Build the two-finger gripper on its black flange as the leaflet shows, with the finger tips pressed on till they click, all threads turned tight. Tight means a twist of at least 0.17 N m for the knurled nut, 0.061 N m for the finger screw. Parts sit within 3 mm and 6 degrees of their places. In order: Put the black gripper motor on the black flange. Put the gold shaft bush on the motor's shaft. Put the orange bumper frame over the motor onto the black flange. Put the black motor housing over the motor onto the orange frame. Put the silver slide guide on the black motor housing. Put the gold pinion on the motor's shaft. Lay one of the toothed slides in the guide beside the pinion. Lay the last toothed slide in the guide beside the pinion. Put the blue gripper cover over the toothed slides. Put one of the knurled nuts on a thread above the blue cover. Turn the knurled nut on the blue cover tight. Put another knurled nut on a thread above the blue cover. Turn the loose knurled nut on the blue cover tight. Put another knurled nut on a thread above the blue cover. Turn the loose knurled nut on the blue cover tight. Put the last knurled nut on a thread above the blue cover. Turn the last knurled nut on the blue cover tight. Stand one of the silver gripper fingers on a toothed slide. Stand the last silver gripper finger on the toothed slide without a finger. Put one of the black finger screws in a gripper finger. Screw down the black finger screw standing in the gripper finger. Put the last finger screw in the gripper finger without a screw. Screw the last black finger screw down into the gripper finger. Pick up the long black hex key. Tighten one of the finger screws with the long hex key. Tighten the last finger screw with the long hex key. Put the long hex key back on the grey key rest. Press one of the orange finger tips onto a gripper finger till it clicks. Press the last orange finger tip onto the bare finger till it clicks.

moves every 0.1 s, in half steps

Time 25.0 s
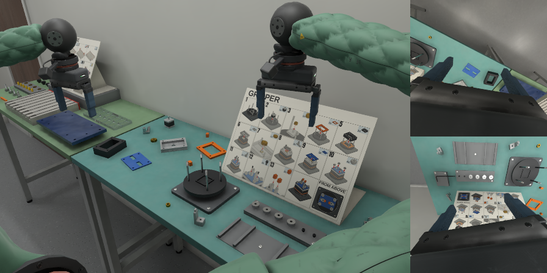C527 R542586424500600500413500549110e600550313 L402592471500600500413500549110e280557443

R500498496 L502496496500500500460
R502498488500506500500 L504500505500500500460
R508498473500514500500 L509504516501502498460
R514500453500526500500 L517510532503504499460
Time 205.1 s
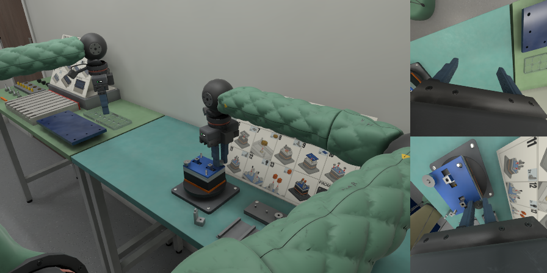C527 R504635458500600500587500549019e582579358 L406611522500600500473500596088e297561456

R502498496500610500500e495502509
R502498496500610500500 Le512504507
R501498498500612500500e492508510 Le514496508
R501498498500610500500
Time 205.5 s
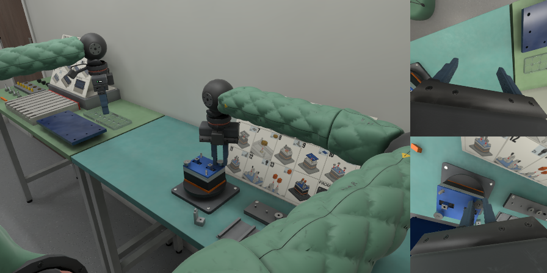C527 R504635458500600500595500469019e582578358 L406611522500600500473500596088e297561456

R502498496500612500500
R502498496498612499500
R502498496498610499500
R501498498500610500500
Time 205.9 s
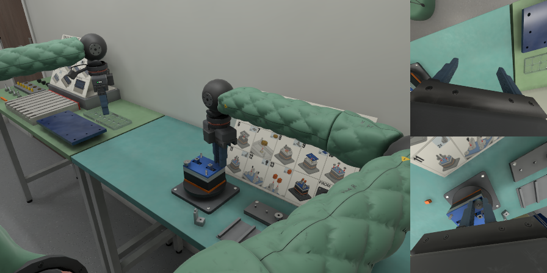C527 R504635458500600500541500409019e582580358 L406611522500600500473500596088e297562456

R502498496500610500500e491504513
R502498496498610499500
R502498496498606499500
R502498496498586499500
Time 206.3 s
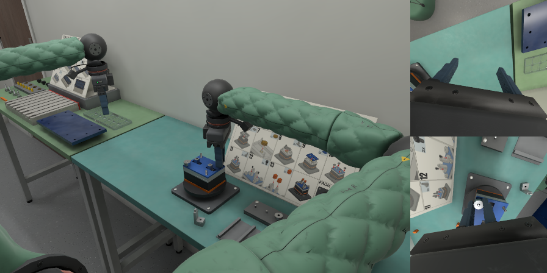C527 R504635458500600500464500407019e582580358 L406611522500600500473500596088e297561456

R502498496500560500500
R502498496500532500500
hold
hold
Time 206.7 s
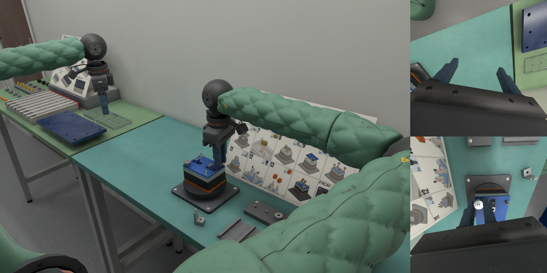C527 R504635458500600500446500416019e582580358 L406611522500600500473500596088e297561456

R502498496500500500510
R502498496500500500505
hold
hold
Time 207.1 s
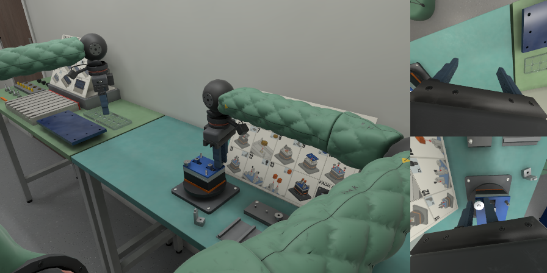C527 R504635458500600500446500416024e582580358 L406611522500600500473500596088e297561456

R499496497500492500500
R499492497500462500500
R499488497500428500500
R499488497500406500500e494492511
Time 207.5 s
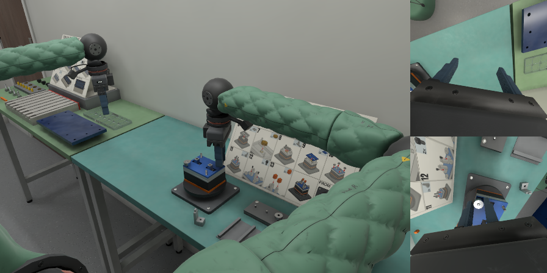C527 R504634458500600500480500402024e582580358 L406611522500600500473500596088e297561456

R501488498500394500500
R501490498500390500500
R501492498502390501500
R500500496502390501500
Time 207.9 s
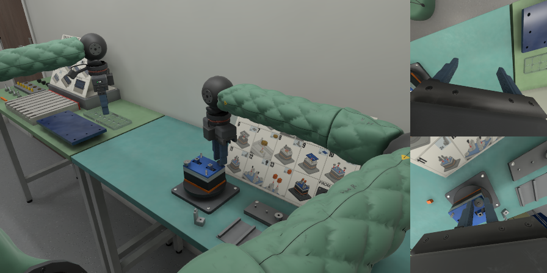C527 R504633459500600500557500418024e582579358 L406611522500600500473500596088e297563456

R500498496500390500500e493502508
R499498497500388500500
R501498498502390501500
R502500496500392500500
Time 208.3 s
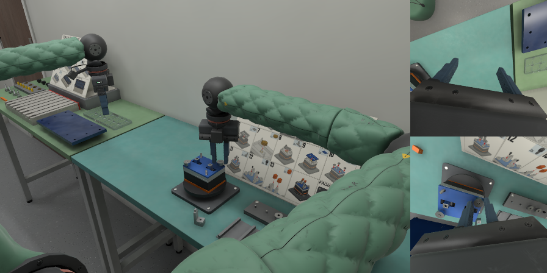C527 R504633458500600500599500488024e582578358 L406611522500600500473500596088e297561456

R501494498500392500500
R499496497502390501500
R502498496502388501500e495500509
R502496496500390500500
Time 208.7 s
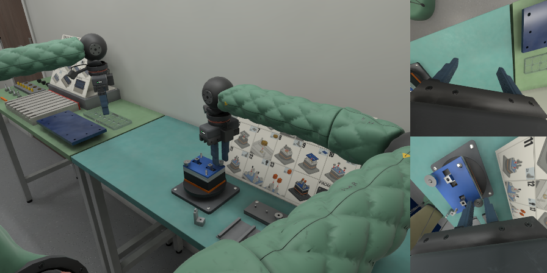C527 R504633458500600500576500565024e582578358 L406611522500600500473500596088e297562456

R501496498500390500500
R499496497502390501500
R500498496502388501500
R500498496500390500500
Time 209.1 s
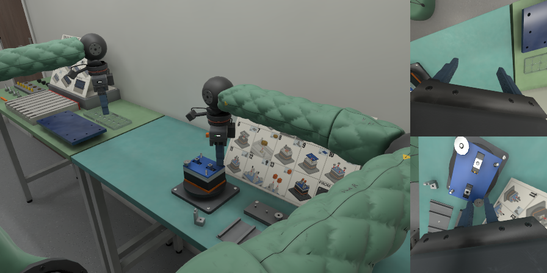C527 R504633458500600500504500600024e582578358 L406611522500600500473500596088e297562456

R501498498500390500500e491504513
R501498498500388500500
R499496497500390500500
R500502496500388500500
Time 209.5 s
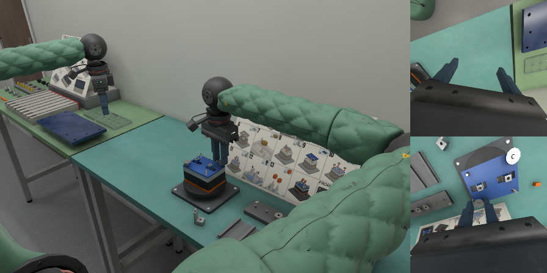C527 R504633458500600500437500577024e582578358 L406611522500600500473500596088e297561456

R501504498500388500500
R501506498500392500500e494502511
R501506498500394500500
R502500496500414500500
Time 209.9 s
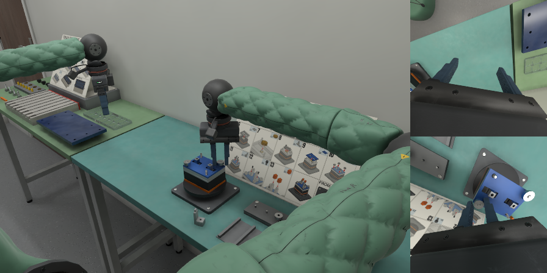C527 R504635459500600500400500498024e582578359 L406611522500600500473500596088e297563456

R500498496500440500476
R500498496500470500500
hold
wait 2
R501498498500500500500
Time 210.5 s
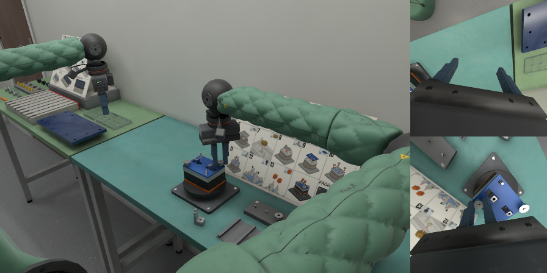C527 R504635458500600499402500479019e582578359 L406611522500600500473500596088e297562456

hold
hold
R501498498500538500500
R502498496500580500500
R502498496500600500500
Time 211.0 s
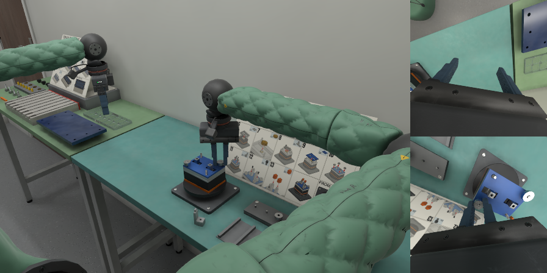C527 R504635458500600499400500507019e582579359 L406611522500600500473500596088e298563456

R502498496500606500500
R501498498500612500500
R501498498500612500500e494500511
R501498498501612498500
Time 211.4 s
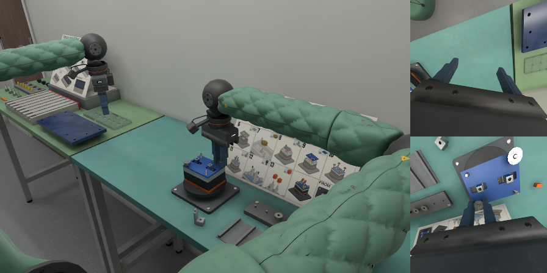C527 R504635458499600500444500583019e582579358 L406611522500600500473500596088e298563456

R502498496501612498500
R502498496500614500500
R502498496500612500500
R502498496500610500500
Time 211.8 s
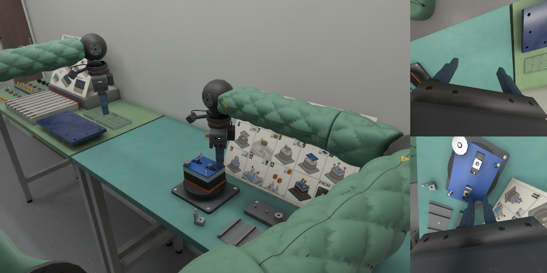C527 R504635458500600500525500597019e582579358 L406611522500600500473500596088e298563456

R502498496500612500500
R502498496500612500500e494500511
R502498496500610500500
R502498496500612500500
